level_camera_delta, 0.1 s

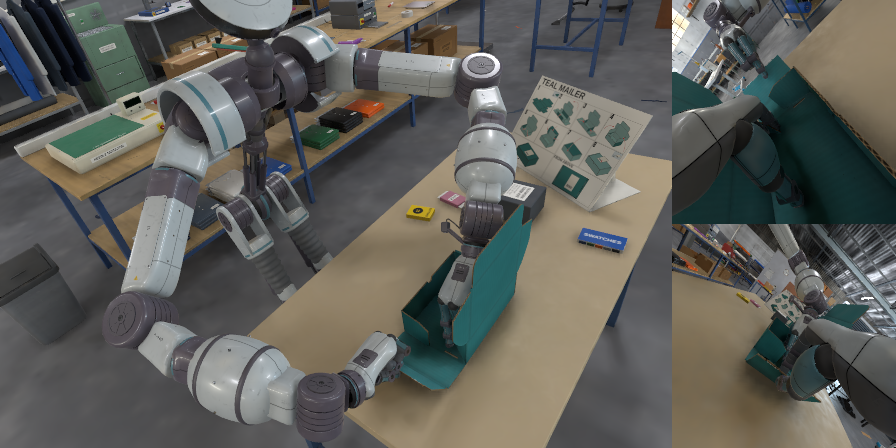R -8 809 547, 39 88 28, 54 -46 71, 0, tips 22 47 152, 25 68 154, 8 54 91. L 164 855 686, 14 98 -11, 65 -1 76, 80, tips 19 10 152, 20 -126 154, 9 -54 87. Base. Camera 1673, -10 60 80, 99 17 0

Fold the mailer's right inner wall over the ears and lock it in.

R502501498500500500500t501513495i502488495m500500499 L502513500500500501485t502494501i501503501m500500503 B500500500
